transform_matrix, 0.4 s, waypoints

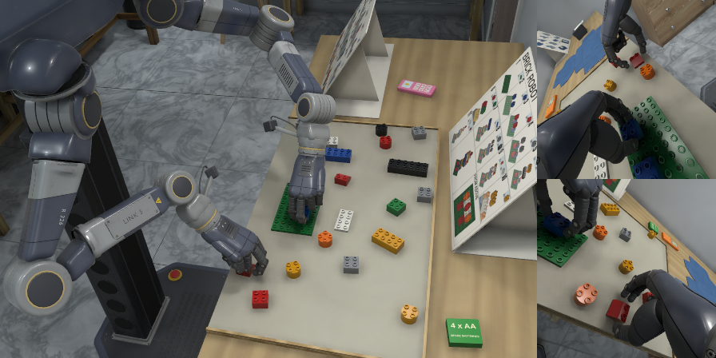R 340 -168 34, 0 0 -100, 99 -11 0, 43, tips 15 17 124, 24 76 125, 6 76 125, -10 40 66, -22 39 60. L 431 4 39, 0 0 -100, 4 100 0, 25, tips 15 -26 124, 24 -67 125, 6 -66 125, -10 -42 56, -22 -42 51. Base. Camera 667 -897 976, -24 71 -67, 97 24 -9
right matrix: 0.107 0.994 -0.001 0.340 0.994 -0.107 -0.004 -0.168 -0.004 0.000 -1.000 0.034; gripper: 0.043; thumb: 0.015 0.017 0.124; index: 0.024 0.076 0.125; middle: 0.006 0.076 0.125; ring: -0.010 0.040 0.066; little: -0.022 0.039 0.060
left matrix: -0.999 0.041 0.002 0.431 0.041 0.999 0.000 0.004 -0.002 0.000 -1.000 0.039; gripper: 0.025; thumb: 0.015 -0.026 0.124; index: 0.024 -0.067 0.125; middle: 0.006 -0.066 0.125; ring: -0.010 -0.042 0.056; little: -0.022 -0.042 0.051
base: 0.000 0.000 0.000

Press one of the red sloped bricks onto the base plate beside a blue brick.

right matrix: 0.106 0.994 0.000 0.340 0.994 -0.106 -0.002 -0.168 -0.002 0.000 -1.000 0.032; middle: 0.006 0.076 0.126; ring: -0.010 0.041 0.066; little: -0.021 0.039 0.060
left matrix: -0.999 0.041 0.002 0.430 0.041 0.999 0.000 0.005 -0.002 0.000 -1.000 0.031; gripper: 0.011; thumb: 0.019 -0.059 0.111; index: 0.022 -0.050 0.120; middle: 0.005 -0.049 0.118
